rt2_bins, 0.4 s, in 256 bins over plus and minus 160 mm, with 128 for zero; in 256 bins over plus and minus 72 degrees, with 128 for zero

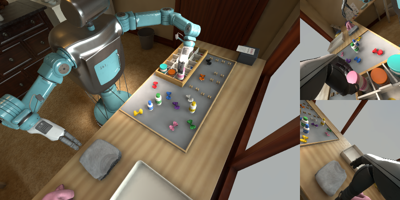R 417 -458 212, 0 0 -100, 99 17 0, 96, tips 15 -12 123, 21 106 124, 4 106 125. L 570 241 127, 0 0 -100, -26 97 0, 36, tips 15 -21 124, 21 -72 125, 4 -72 125. Base. Camera 850 -415 763, -39 45 -81, 81 58 -7

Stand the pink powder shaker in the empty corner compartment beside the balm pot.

0 128 128 128 128 128 128 0 128 128 128 128 128 128 128 128 128 128 128 108 128 128 128 197 128 128 128 128 128 128 128 128 128 128 128 128
